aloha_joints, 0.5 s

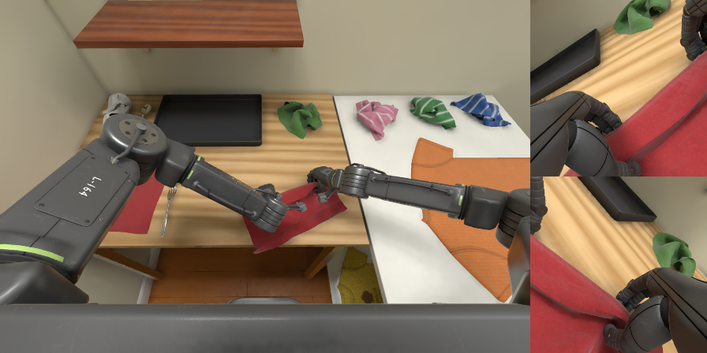R joints 53 50 -93 101 25 -37 61, 488 -162 864, -1 7 -100, 93 36 1, 19, tips 14 30 102, 18 61 105, 4 62 104, -10 62 102, -23 63 92. L joints 75 7 -127 99 26 -74 139, 435 -25 865, 5 -15 -99, -97 -24 -2, 35, tips 13 -16 104, 18 -63 105, 3 -63 105, -11 -63 102, -23 -64 92. Torso joints 847. Base. Head 0 57. Camera 124 -1 1503, 54 0 -84, 0 -100 0
[1.302, 0.123, -2.214, 1.732, 0.453, -1.295, 2.426, 0.43, 0.013, -0.016, 0.104, 0.018, -0.063, 0.105, 0.003, -0.063, 0.105, -0.011, -0.063, 0.102, -0.023, -0.064, 0.092, 0.928, 0.873, -1.619, 1.759, 0.443, -0.639, 1.057, 0.24, 0.014, 0.030, 0.102, 0.018, 0.061, 0.105, 0.004, 0.062, 0.104, -0.010, 0.062, 0.102, -0.023, 0.063, 0.092, 0.847, 0.000, 0.000, 0.000, -0.001, 0.999]

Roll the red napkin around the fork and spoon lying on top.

[1.302, 0.123, -2.213, 1.728, 0.455, -1.292, 2.423, 0.00, 0.015, -0.047, 0.095, 0.017, -0.045, 0.101, 0.003, -0.053, 0.103, -0.011, -0.055, 0.102, -0.023, -0.057, 0.092, 0.930, 0.871, -1.620, 1.753, 0.447, -0.636, 1.055, 0.20, 0.013, 0.028, 0.103, 0.017, 0.056, 0.105, 0.003, 0.060, 0.105, -0.011, 0.055, 0.102, -0.023, 0.057, 0.092, 0.847, 0.000, 0.000, 0.000, -0.001, 0.998]
